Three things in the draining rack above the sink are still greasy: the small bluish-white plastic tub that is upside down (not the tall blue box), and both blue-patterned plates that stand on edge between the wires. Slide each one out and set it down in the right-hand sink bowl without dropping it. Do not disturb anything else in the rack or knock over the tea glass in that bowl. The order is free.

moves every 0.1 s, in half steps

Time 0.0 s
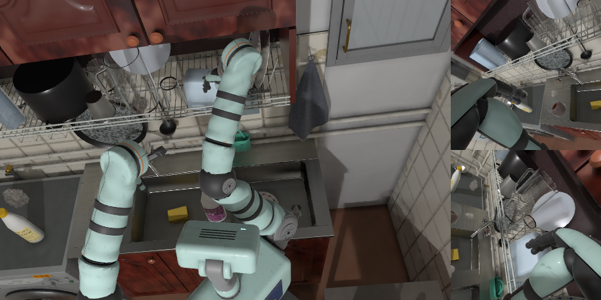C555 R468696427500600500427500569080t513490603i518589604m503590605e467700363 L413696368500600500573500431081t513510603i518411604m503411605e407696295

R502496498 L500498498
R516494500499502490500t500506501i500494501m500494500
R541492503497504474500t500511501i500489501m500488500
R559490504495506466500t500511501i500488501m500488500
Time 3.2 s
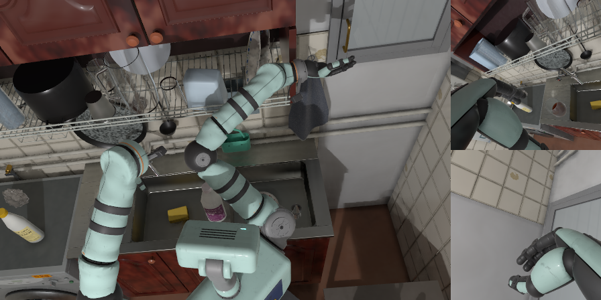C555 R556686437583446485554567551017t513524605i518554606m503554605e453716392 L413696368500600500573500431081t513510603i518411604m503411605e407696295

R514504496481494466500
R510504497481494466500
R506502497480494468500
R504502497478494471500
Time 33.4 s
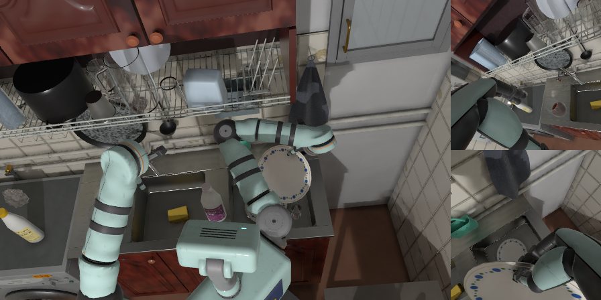C555 R517790436421561508558569544000t512533604i518541605m504548604e467742428 L413696368500600500573500431081t513510603i518411604m503411605e407695295

R474592534495490493500
R470592534497490492500i498481489m499487492
R468590533499492492500
R468588533499494492500
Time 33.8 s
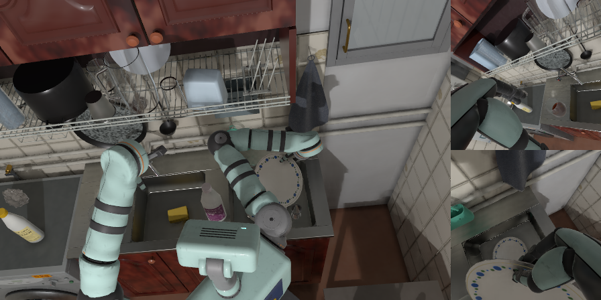C555 R510812444424565500558567547000t512532604i517541605m500547603e460757429 L413696368500600500573500431081t513510603i518411604m503411605e407696295

R468588533501494490500t513530482m503491495e464578489
R468590533501494492500e464588487
R470590534501496494500e467580482
R473590536503498494500m501490495e477570481
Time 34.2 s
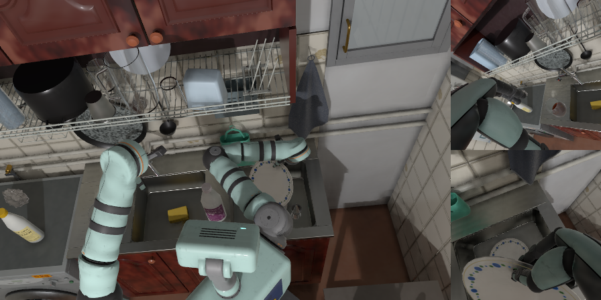C555 R504833452428569497559564549000t514533604i518542605m503547603e453774427 L413696368500600500573500431081t513510603i518411604m503411605e407696295

R475586536e481566480
R476580533504504497500
R480578533504506499500
R484576532504508501500
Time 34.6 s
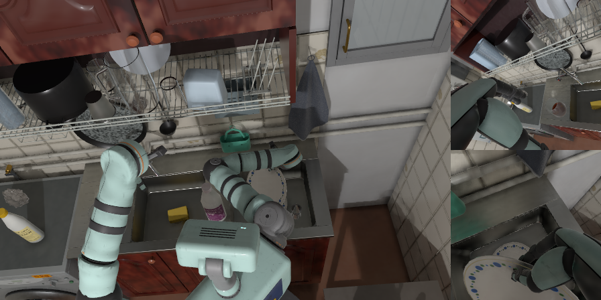C555 R499853460429570500561562549000t514533604i518542605m502547603e451788423 L413696368500600500573500431081t513510603i518411604m503411605e407695295

R488574532506512503500
R492572533509516507500t510530483
R497572535509520509500
R501572536510524511500e520570485
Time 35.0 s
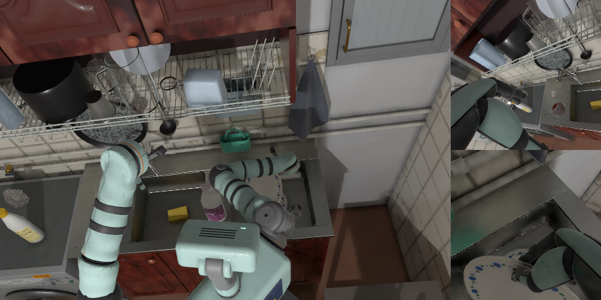C555 R498870468426566513564563545000t513533604i518542605m501547603e454798422 L413696368500600500573500431081t513510603i518411604m503411605e407695295

R501570536512524513500e520586471
R500552526510520511500e517564477
R497522510e509524491
hold
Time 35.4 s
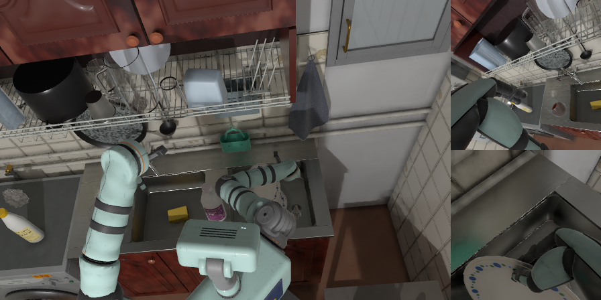C555 R499880473425561524565564541000t513532604i518541605m501547603e458811418 L413696368500600500573500431081t513510603i518411604m503411605e407696295

hold
hold
hold
R500494500
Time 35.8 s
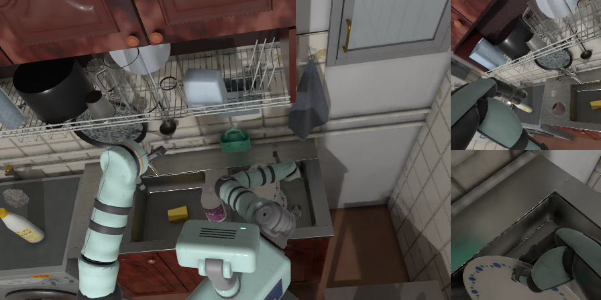C555 R498880473425561524565564541000t513532604i518541605m501547603e457811418 L413696368500600500573500431081t513510603i518411604m503411605e407695295

Rt509530483
R500494498
hold
hold
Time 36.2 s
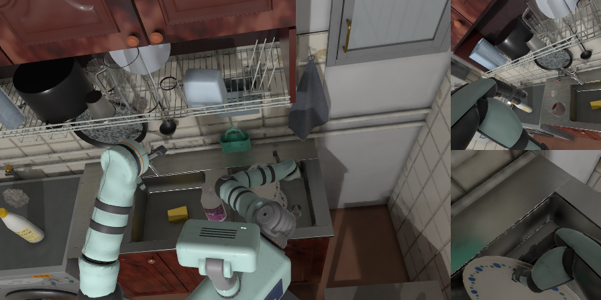C555 R498880474425561524565564541000t513533604i518541605m501547603e457811418 L413696368500600500573500431081t513510603i518411604m503411605e407695295

R493518495501500504500
R485542492499498508500
R483552490499498510500
R485552492499498510500
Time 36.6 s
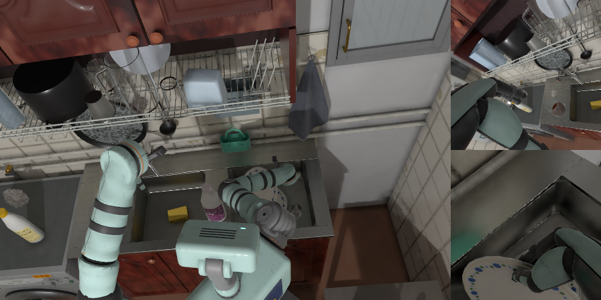C555 R495890473421557523561567542000t513533604i518541605m501547603e460815417 L413696368500600500573500431081t513510603i518411604m503411605e407695295

R485554490499498508500
R487552492499498508500
R498550498t508530483m503489494
R511546507501500504500e543540492
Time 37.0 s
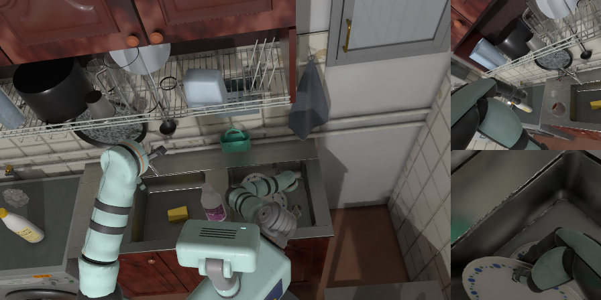C555 R493902473418553522557570542000t512533604i518541605m503547604e465822414 L413696368500600500573500431081t513510603i518411604m503411605e407695295

R522544513e552550485
R528544516e562552480
R528546514e567550477
R524548513e569538485
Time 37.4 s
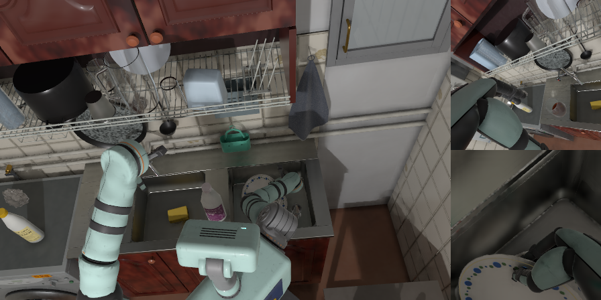C555 R498913477418552522556571542000t513533604i518542605m505545603e478833410 L414696368500600500573500431081t513510603i518411604m503411605e407695295

R520548511
R517544510
R515538508i498478488m499492495
R513530506
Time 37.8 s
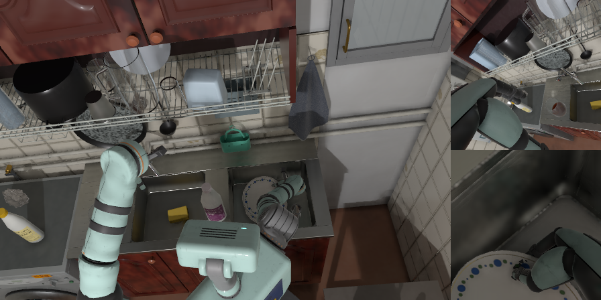C555 R502923479418552522556571542000t515534603i518543606m504545603e493837410 L413696368500600500573500431081t513510603i518411604m503411605e407696295

R510522503
R508516501t506527485i498476487m500492496
R504508497
hold
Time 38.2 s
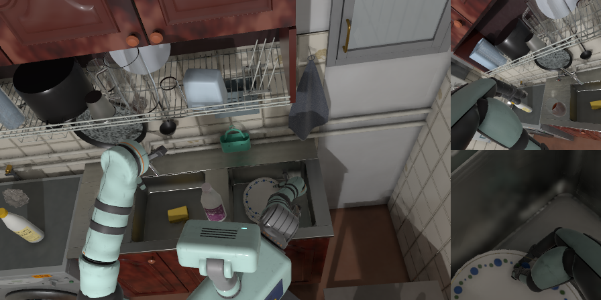C555 R503927480418552522556571542000t515534603i517544606m503544603e504837411 L414696368500600500573500431081t513510603i518411604m503411605e407695295

R500496498
hold
hold
hold
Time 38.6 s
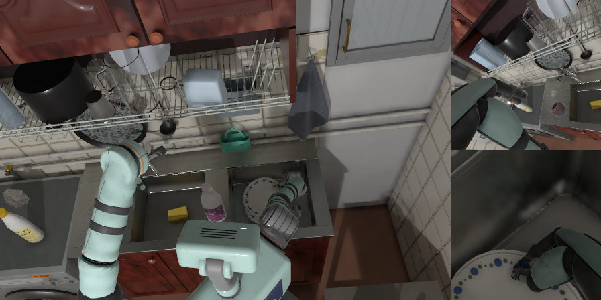C555 R503927480418552522557571542000t515534603i517544606m503544603e504837411 L413696368500600500573500431081t513510603i518411604m503411605e407695295

Rt504527485
R499496496
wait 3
R500494498t502515494i499487495m501496498
R500492498502500498500t500499500i500499500m500499500
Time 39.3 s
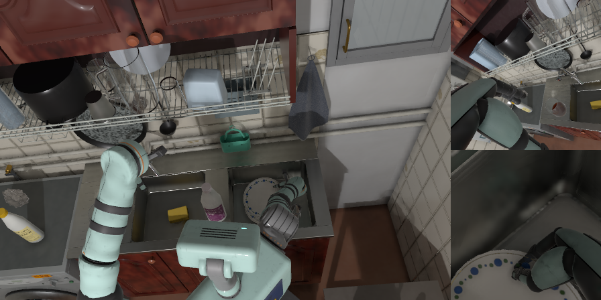C555 R503927480418552522557571542000t514534604i517544606m503544603e504837411 L413696368500600500573500431081t513510603i518411604m503411605e407695295

R500490498503500495500i500501500m500501500
R500488498503500495500t500499500i500502500m500502500
R502488498501500496500t500499499i500505500m500503499
R502488498503500495500t500499500i500503500m500503500
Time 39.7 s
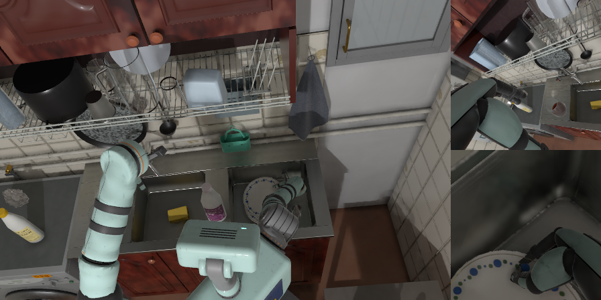C555 R503925480419555523559568544003t514530604i517546607m503547603e499838410 L413696368500600500573500431081t513510603i518411604m503411605e407695295

R500488498503500495500t500492500i500512498m500509501
R502490498503500495500t499485501i500519497m500515502
R506490501503500494500t499482500i500523495m500518501
R507490505503500494500t499481500i500527493m501517501
